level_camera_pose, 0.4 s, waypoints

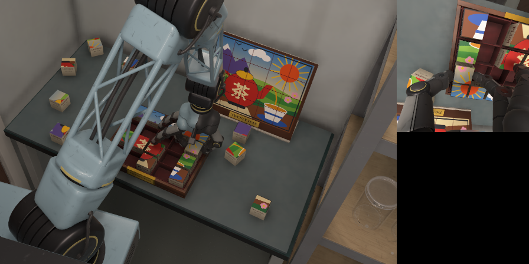R 59 1165 841, -4 100 0, -96 -4 28, 41, tips 0 -33 176, 30 113 165, 0 31 178, -30 113 166. Base. Camera 1242, 5 79 61, 100 -6 0
R515791460496600500404496528041t500500500i500500500m500500500r500500500 B500500500

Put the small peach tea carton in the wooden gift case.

R515792460496600500404496528027t500501500i500500501m500497500r500501499
